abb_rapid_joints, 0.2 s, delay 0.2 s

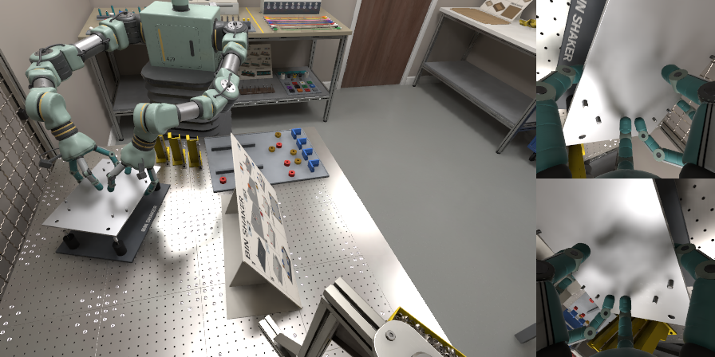R joints 86 23 -85 60 -104 80 -19, 682 -99 116, 19 42 -89, -83 -41 -37, 94, tips 0 -55 147, 48 28 146, -48 27 146. L joints 78 5 -59 47 -134 96 -28, 688 -9 118, 16 -42 -89, 79 -48 37, 94, tips 0 55 146, 48 -28 146, -47 -27 147. Torso joints 323. Base. Camera 1293 419 767, -73 -2 -69, -8 100 6
T_ROB_R: MoveAbsJ [86.1,23.5,-84.6,59.5,-103.9,79.9,-19.2], vmax, fine, tool0;
T_ROB_R: g_MoveTo 94.1;
T_ROB_R: Set_thumb [0.0,-54.6,146.9];
T_ROB_R: Set_index [48.1,27.9,146.4];
T_ROB_R: Set_middle [-47.7,27.0,146.3];
T_ROB_L: MoveAbsJ [78.0,5.5,-58.6,47.1,-134.2,95.8,-28.1], vmax, fine, tool0;
T_ROB_L: g_MoveTo 93.9;
T_ROB_L: Set_thumb [0.0,55.2,146.5];
T_ROB_L: Set_index [47.6,-27.9,146.3];
T_ROB_L: Set_middle [-47.1,-27.4,146.6];
Set_torso [322.6];
Set_base [0.0,0.0,0.0];

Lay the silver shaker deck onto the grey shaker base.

T_ROB_R: MoveAbsJ [85.8,20.0,-85.0,52.2,-101.9,82.2,-25.2], vmax, fine, tool0;
T_ROB_R: g_MoveTo 79.1;
T_ROB_R: Set_thumb [0.0,-54.7,147.1];
T_ROB_R: Set_index [43.7,23.6,146.4];
T_ROB_R: Set_middle [-45.7,30.9,146.5];
T_ROB_L: MoveAbsJ [79.5,3.3,-59.6,40.3,-133.6,96.8,-30.7], vmax, fine, tool0;
T_ROB_L: g_MoveTo 78.7;
T_ROB_L: Set_thumb [0.0,55.3,146.4];
T_ROB_L: Set_index [42.6,-21.9,146.3];
T_ROB_L: Set_middle [-46.8,-27.4,145.9];
Set_base [0.0,-0.1,0.0];
